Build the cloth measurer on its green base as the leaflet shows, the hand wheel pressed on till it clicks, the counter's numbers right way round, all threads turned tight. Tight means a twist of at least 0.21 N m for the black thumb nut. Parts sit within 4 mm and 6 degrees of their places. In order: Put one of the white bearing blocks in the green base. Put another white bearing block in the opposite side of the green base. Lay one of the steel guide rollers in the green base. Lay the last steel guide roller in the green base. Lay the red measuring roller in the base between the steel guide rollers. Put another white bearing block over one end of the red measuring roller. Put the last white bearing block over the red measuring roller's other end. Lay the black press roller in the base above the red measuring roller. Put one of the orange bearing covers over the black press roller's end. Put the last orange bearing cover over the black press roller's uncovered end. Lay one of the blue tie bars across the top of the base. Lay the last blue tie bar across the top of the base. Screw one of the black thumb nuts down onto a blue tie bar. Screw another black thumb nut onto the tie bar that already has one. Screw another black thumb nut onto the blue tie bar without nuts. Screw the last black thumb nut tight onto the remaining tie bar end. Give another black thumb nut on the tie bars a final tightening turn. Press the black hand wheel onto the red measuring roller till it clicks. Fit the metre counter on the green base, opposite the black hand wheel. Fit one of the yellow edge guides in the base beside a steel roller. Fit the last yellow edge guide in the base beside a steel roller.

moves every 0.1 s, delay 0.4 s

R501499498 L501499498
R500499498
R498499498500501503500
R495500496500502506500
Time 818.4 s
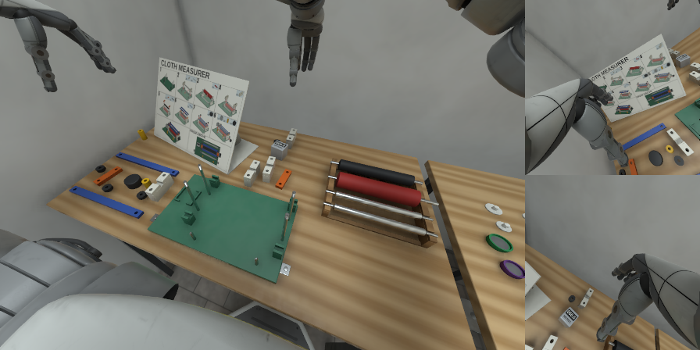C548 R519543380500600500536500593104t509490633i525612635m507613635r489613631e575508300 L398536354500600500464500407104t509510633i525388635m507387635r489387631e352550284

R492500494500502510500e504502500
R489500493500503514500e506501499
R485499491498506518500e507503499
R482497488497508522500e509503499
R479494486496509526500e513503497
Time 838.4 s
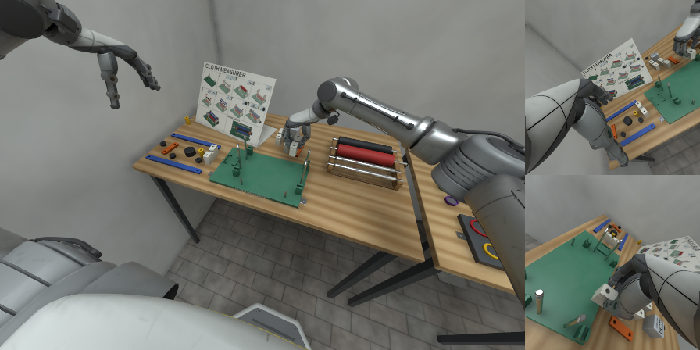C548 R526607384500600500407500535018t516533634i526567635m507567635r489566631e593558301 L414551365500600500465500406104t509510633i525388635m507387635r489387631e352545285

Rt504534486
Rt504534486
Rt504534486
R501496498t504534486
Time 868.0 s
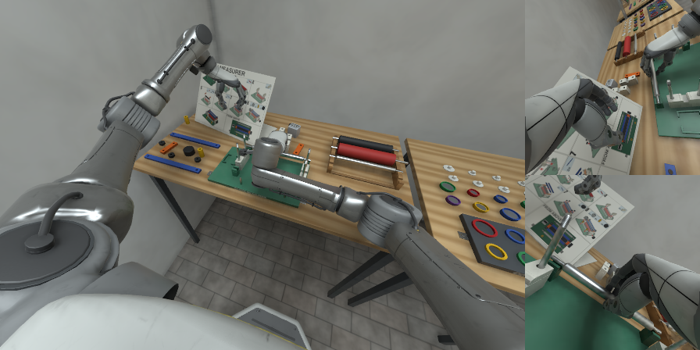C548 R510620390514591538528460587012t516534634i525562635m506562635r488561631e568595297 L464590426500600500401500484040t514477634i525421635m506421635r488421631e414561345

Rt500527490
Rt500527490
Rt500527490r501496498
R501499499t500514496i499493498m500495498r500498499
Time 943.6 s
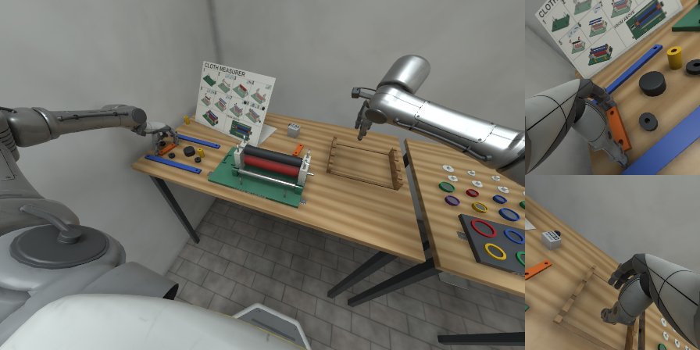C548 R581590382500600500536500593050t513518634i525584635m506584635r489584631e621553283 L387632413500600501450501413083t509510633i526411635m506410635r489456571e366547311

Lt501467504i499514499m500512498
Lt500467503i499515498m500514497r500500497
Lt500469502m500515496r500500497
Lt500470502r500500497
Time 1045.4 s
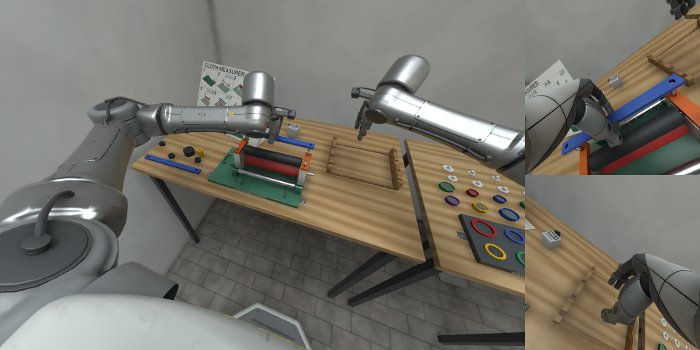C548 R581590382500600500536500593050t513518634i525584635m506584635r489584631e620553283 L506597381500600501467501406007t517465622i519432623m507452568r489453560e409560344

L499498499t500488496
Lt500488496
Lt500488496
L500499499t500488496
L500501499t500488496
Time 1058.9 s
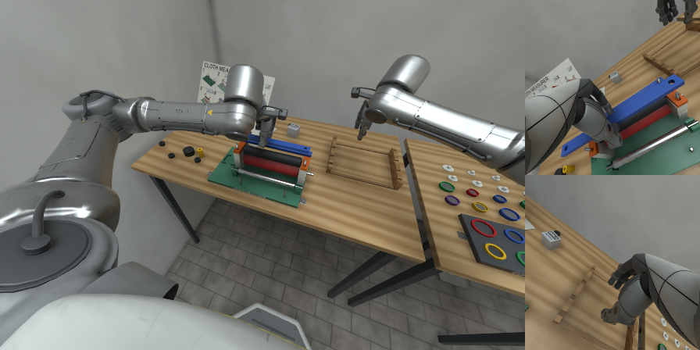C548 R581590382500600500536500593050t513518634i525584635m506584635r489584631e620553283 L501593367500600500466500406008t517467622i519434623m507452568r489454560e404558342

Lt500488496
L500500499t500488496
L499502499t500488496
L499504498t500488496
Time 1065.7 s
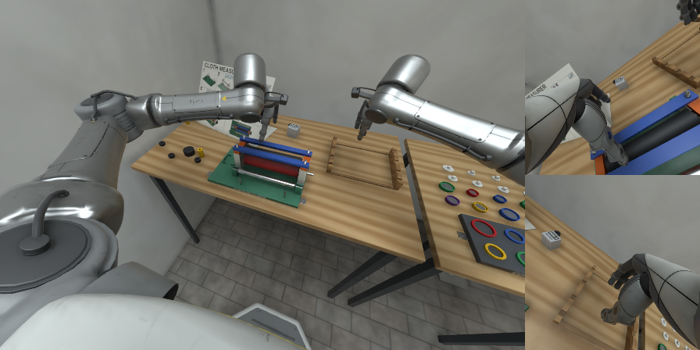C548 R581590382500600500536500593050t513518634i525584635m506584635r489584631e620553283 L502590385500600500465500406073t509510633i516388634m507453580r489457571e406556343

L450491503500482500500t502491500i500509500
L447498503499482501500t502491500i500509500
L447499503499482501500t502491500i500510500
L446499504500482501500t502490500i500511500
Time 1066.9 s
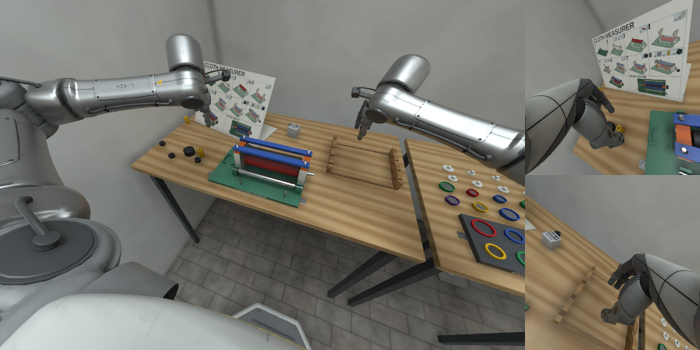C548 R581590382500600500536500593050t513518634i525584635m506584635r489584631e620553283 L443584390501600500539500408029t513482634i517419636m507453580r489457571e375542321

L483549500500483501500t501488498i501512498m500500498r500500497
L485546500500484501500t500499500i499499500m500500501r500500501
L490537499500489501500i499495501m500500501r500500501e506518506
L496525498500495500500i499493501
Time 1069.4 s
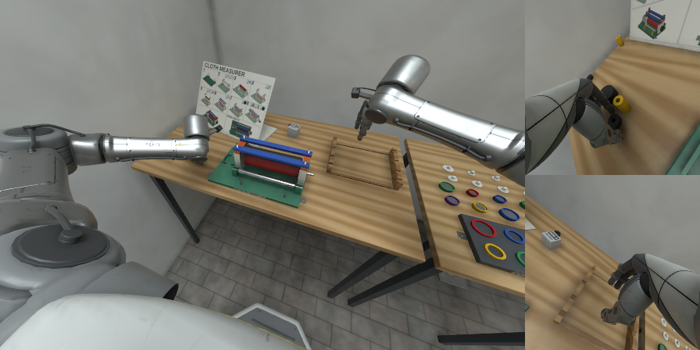C548 R581590382500600500536500593050t513518634i525584635m506584635r489584631e620553283 L426632392500600500575500434018t515473634i516424636m507453580r489457572e375564321

Lt500498499i501503499
Lt500491498i501509498m500500498r500500498
Lt501485496i502514495m500500496r500500497
Lt501483495i502515495r500500497
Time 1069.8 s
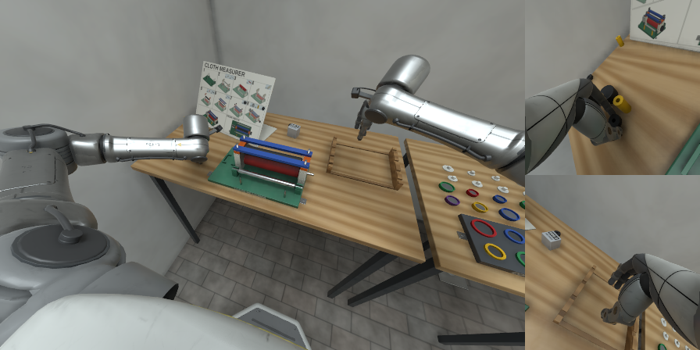C548 R581590382500600500536500593050t513518634i525584635m506584635r489584631e620553283 L426632392500600500575500434012t515470634i516430635m507453580r489457572e375564321

Lt502483495i503517495m500500496r500500497
Lt501483495m500500497r500500497
Lt501483495m500500497r500500497
Lt501483495m500500497r500500497
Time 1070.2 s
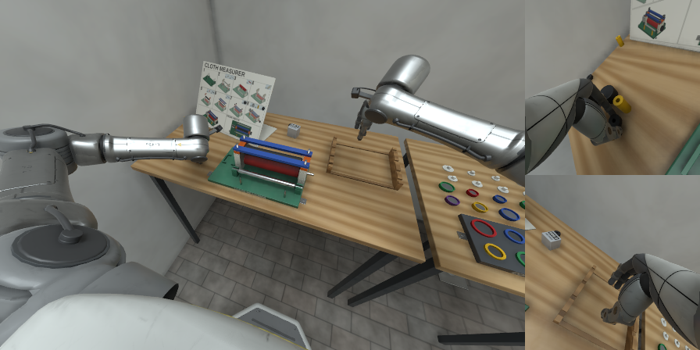C548 R581590382500600500536500593050t513518634i525584635m506584635r489584631e620553283 L426632392500600500575500434010t515469634i517432635m507453577r489456569e375564321

L501491499t502483495m500500497r500499497
L502476499500501501500t502483495m500500497r500499497
L506462497500503501500t502483495m500500497r500499497
L512453494500504500500t502483495m500499497r500499498e501477504
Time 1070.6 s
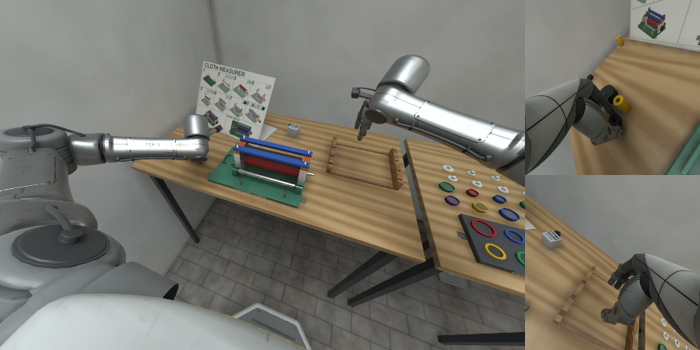C548 R581590382500600500536500593050t513518634i525584635m506584635r489584631e620553283 L426632392500600500575500434010t515468634i517432635m507453574r489456565e375564321

L516449493500505500500t502483495
L517448493500506500500t502483495m500499499r500498499
L518449493499507500500t502483495
L519450493499507500500t502483495
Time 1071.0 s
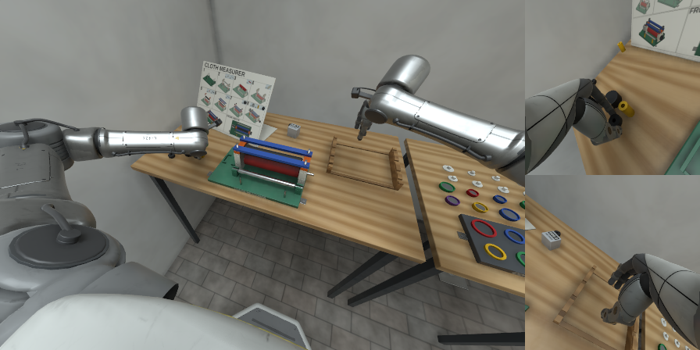C548 R581590382500600500536500593050t513518634i525584635m506584635r489584631e621553283 L428620391499600501574501432010t515468634i517432635m507453570r489455562e374556321

L524454491500507500500
L532460488500507500500e517485515
L540470486499507500500e521478518
L546481484499507500500e526475520
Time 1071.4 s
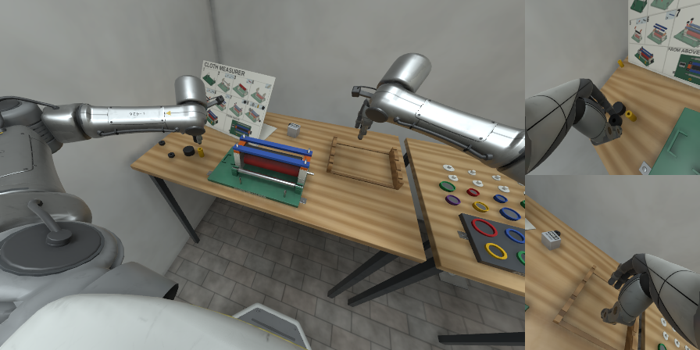C548 R581589382500600500536500593050t513518634i525584635m506584635r489584631e620553283 L435598388500600500567501426010t516468634i517432635m507452568r489453560e376547323

L550490482500507500500e530477521
L550495482500506500500e533478521
L550498482500506499500e536477520
L550499482500507499500e538480519
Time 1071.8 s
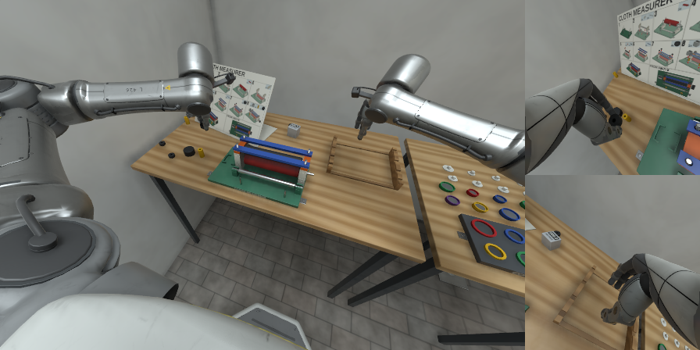C548 R581590382500600500536500593050t513518634i525584635m506584635r489584631e620553283 L450583384500600500559500419010t516468634i517432635m507452568r489453560e384539329

L550499481499507500500e541481518
L550499482499506500500e543480516
L550498482500506499500e545483514
L550499481500506499500e546484512
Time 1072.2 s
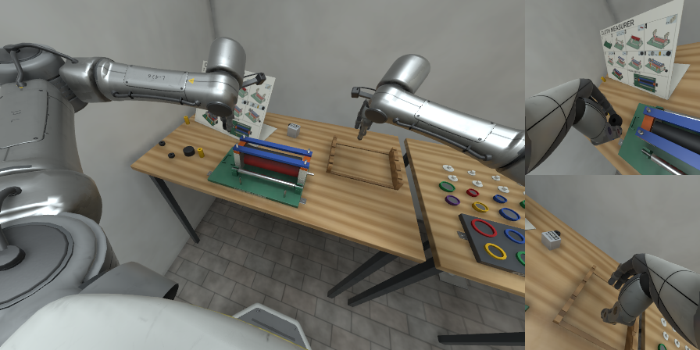C548 R581590382500600500536500593050t513518634i525584635m506584635r489584631e620553283 L471582376500600501550501414010t516468634i517432635m507452568r489453560e399529338

L550499482500506500500e548485510
L550499482500507500500e548490508
L549499482500507499500
L549501482499506499500
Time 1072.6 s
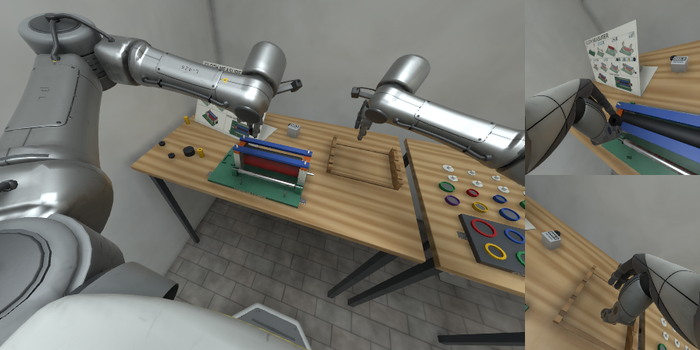C548 R581590382500600500536500593050t513518634i525584635m506584635r489584631e620553283 L493582369499600501542501409010t516468634i517432635m507452568r489453560e418520344

L546507483499506499500e546494501
L540517485500507499500e541497499
L527523489501506499500e528510502
L513524495
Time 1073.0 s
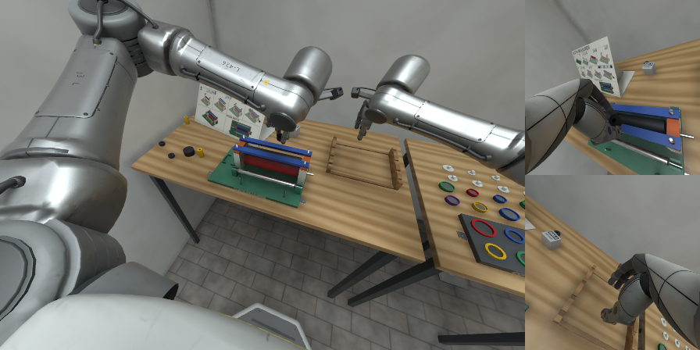C548 R581590382500600500536500593050t513518634i525584635m506584635r489584631e620553283 L515582361499600500533501406010t516468634i517432635m507452568r489453560e439518347

L503518498500501499500
L499508499
hold
hold
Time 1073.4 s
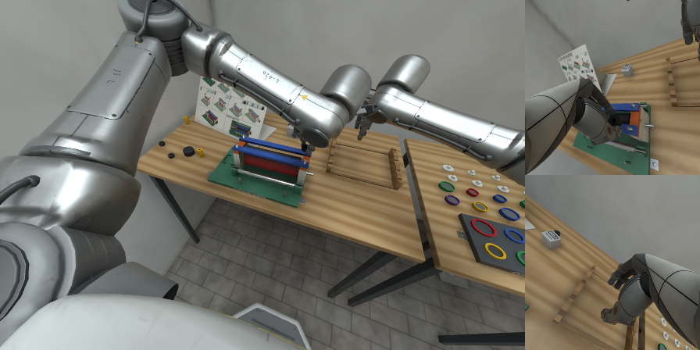C548 R580590382500600500536500593050t513518634i525584635m506584635r489584631e620553283 L530590356499600500525501403010t516468634i517432635m507452568r489453560e452519347

hold
hold
hold
L498500500
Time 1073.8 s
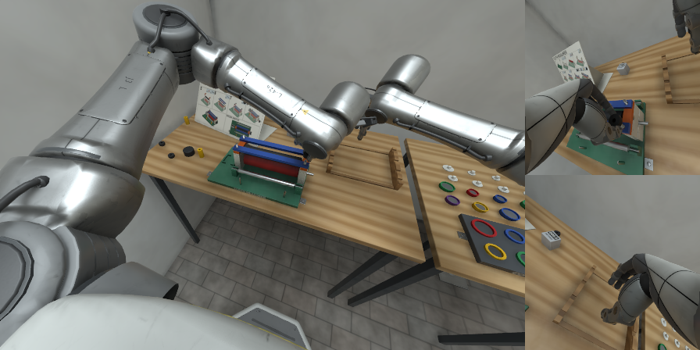C548 R581590382500600500536500593050t513518634i525584635m506584635r489584631e620553283 L531594356500600500525500403010t516468634i517432635m507452568r489453560e452521347

hold
L498499499
hold
hold
hold
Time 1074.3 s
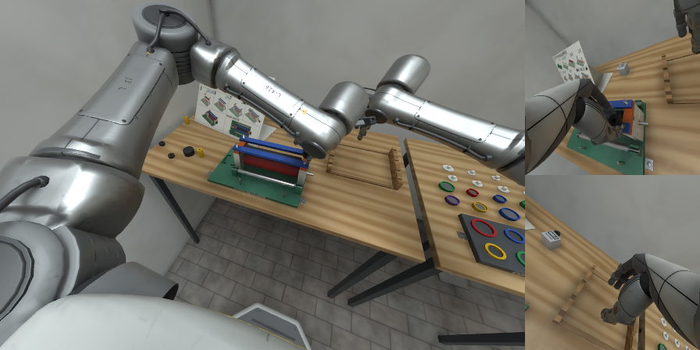C548 R581590382500600500536500593050t513518634i525584635m506584635r489584631e620553283 L530594356500600500525500403010t516468634i517432635m507452568r489453560e452521348

L500502499
L500504498499501500500
L499505498
L499505499500500500500
L499505499
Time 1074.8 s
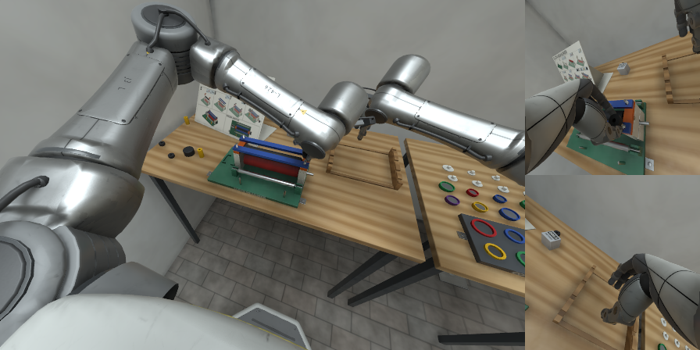C548 R581590382500600500536500593050t513518634i525584635m506584635r489584631e620553283 L530594356500600500525500403010t516468634i517432635m507452568r489453560e452521348

L499505499
L499504499t505484495
L500504499t505484495
L500505499t505484495
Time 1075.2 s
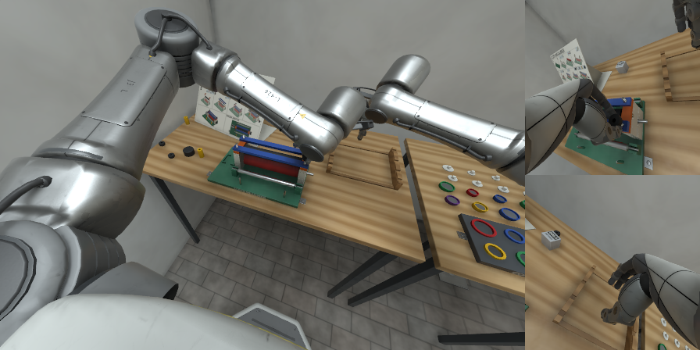C548 R581590382500600500536500593050t513518634i525584635m506584635r489584631e620553283 L530597356500600500524500403010t516468634i517432635m507452568r489453560e452523348

L499504499t505484496
Lt505484496i502517494
Lt505484496
Lt505484495
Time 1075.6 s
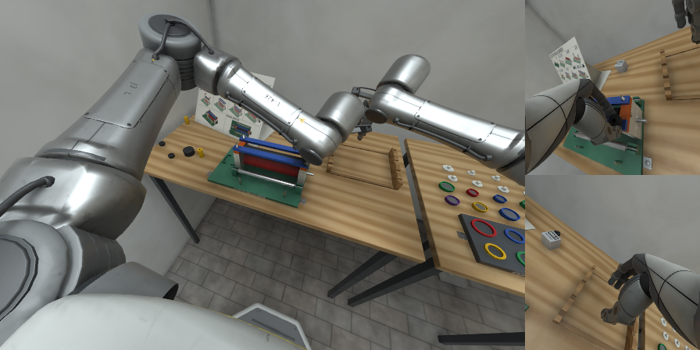C548 R581590382500600500536500593050t513518634i525584635m506584635r489584631e620553283 L530599356500600500524500403010t516468634i517431636m507452568r489453560e452525348

Lt505484496i502516495
Lt503491498i501509498
Lt500499500i500501500
Lt500501500i501500500
Li500499500
Lt500501500
Lt500501500i500499500
Lt499504500i500496500
Lt499508500i500491499m500501505r500502505
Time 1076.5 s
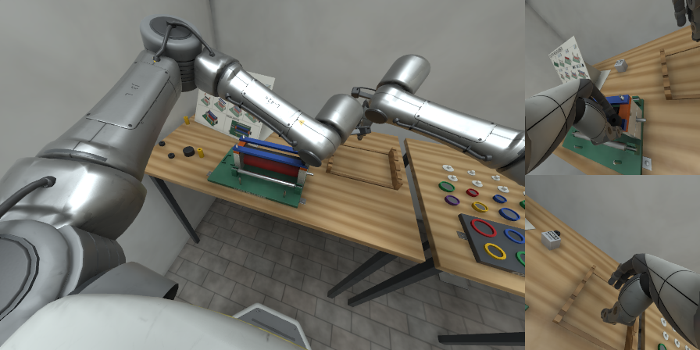C548 R581590382500600500536500593050t513518634i525584635m506584635r489584631e620553283 L530600356500600500524500403013t515470634i517429636m507452568r489453560e452525349

Lt499506500i500493500m500502508r500503507
Lm499502508r500503507
Lm499500506r500501506
Lm500499504
L504499496
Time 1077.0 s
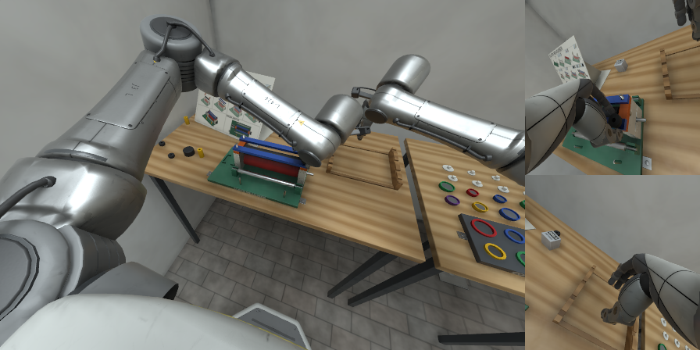C548 R581590382500600500536500593050t513518634i525584635m506584635r489584631e620553283 L530600356500600500524500403023t514476634i516422635m507453573r489455565e452525349

L512499490r500500501
L516499485m500500501
L513499483
L507500482i500504499e512498498
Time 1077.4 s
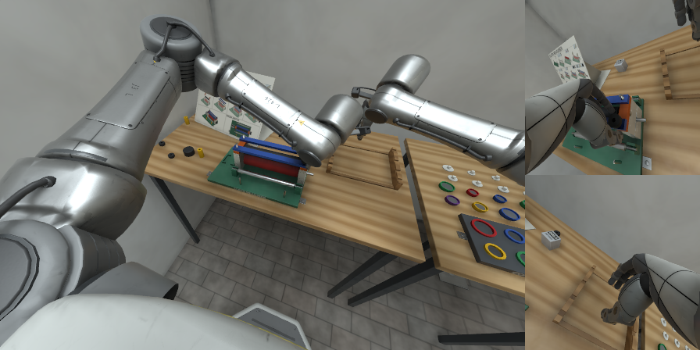C548 R581590382500600500536500593050t513518634i525584635m506584635r489584631e620553283 L531600355500600500524500403024t514477634i517421636m507453579r489456570e453525348

L498500482
L490500484i499507499
L483500489i498506499
L479500496
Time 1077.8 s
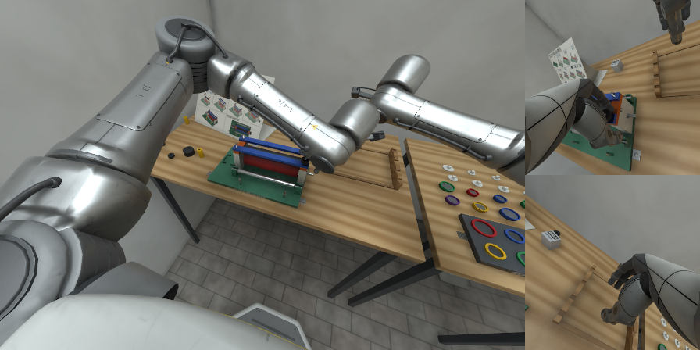C548 R580590382500600500536500593050t513518634i525584635m506584635r489584631e620553283 L536600349500600500524500403026t514477634i517417636m507453580r489456571e460525347

L480501505i498497500
L485501512i498495501
L492501517i498492502
L500501518i498489502
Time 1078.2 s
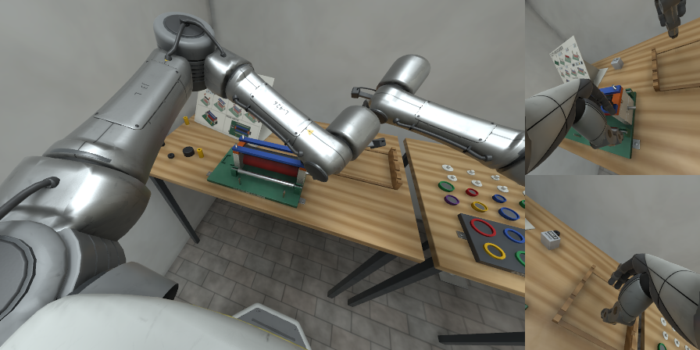C548 R580590382500600500536500593050t513518634i525584635m506584635r489584631e620553283 L532600345500600500523500403021t514477634i517428634m507453580r489456571e457524348

L508501517i498487502
L516500512i499490501
L518499502i500496500
L515498493i501501500
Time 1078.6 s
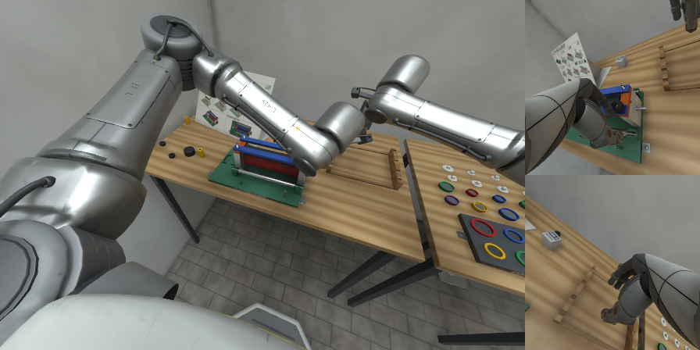C547 R581590382500600500536500593050t513518634i525584635m506584635r489584631e620553284 L528600351499600500524500403021t514477634i516426635m507453580r489456571e453525349

L510498487i501504499e514500498
L504499484i501505499e511499498
L498500482i501508499e505499499
L491500484i500510499
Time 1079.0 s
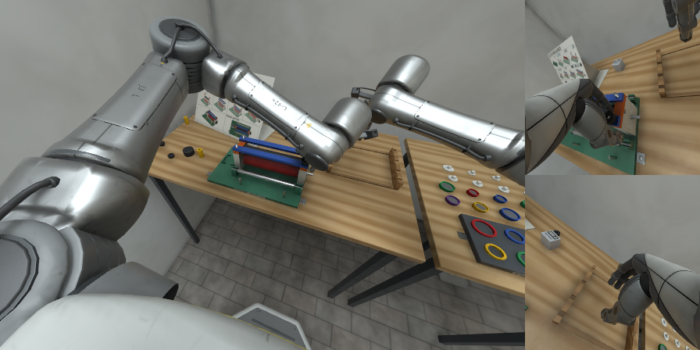C548 R580590382500600500536500593050t513518634i525584635m506584635r489584631e620553283 L535600352499600499524500403027t514477634i515416636m507453580r489456571e457526348

L483500488i499509499
L479500496i498504500
L479500505500499500500i498499500
L484501512i498496501
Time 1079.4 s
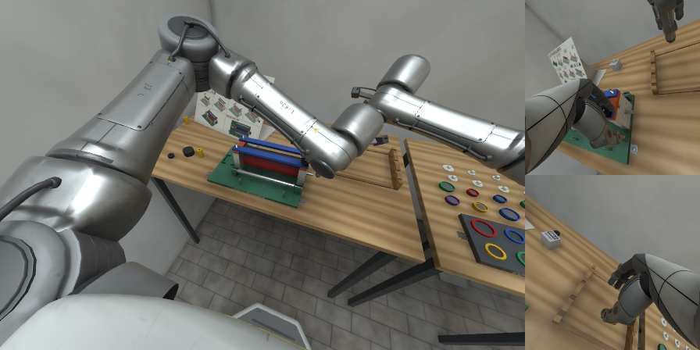C548 R580590382500600500536500593050t513518634i525584635m506584635r489584631e619553283 L535600346500600500523500403024t514477634i518422635m507453580r489456571e460524347

L492501516i498493501
L500501518i498489502
L508501517i498485502
L516500513i498484502
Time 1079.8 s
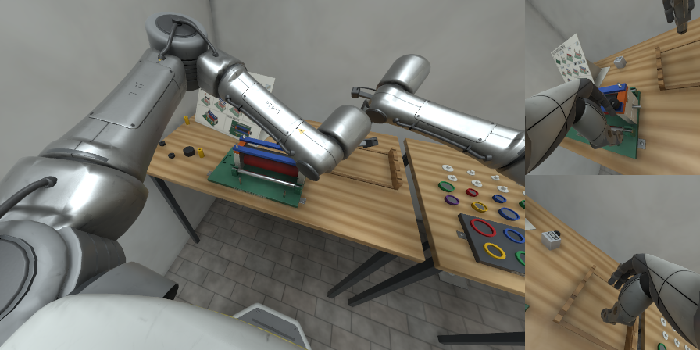C548 R581590382500600500536500593050t513518634i525584635m506584635r489584631e620553283 L529600347500600500524500403019t514477634i517431634m507453580r489456571e454524349

L520501504i500493500
L517499494i501498500
L510498486i501503500
L503498483i501505500e510498498
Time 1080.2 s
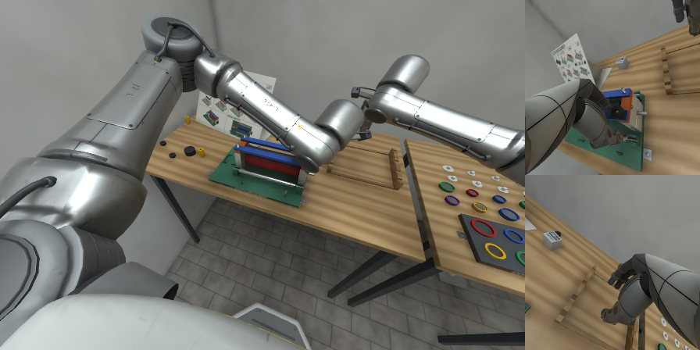C548 R581590382500600500536500593050t513518634i525584635m506584635r489584631e620553283 L532600353500600500524500403026t514477634i515418636m507453580r489456571e455526349

L497499483i501507500
L490500485i500509499
L483500489i498509499
L479500496
